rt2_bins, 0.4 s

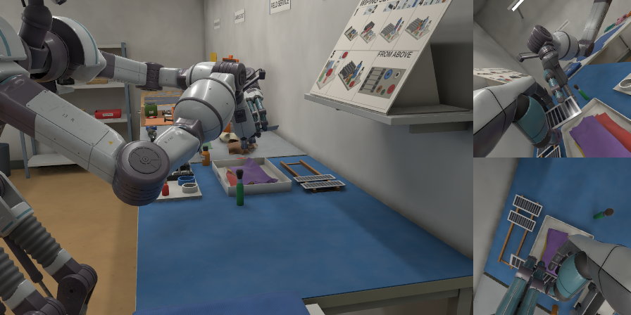R 645 320 181, -10 90 -42, 24 -39 -89, 27, tips 21 34 153, 29 82 154, 6 82 154. L 683 356 182, 28 -39 -88, -19 87 -45, 48, tips 22 -24 153, 30 -92 154, 6 -92 155. Base. Camera 847 -1097 455, -16 96 -25, 99 16 -2

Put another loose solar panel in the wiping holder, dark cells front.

0 128 129 128 128 128 128 220 128 133 128 128 124 128 128 123 128 128 128 128 128 128 128 184 128 128 128 128 128 128 128 128 128 128 128 128
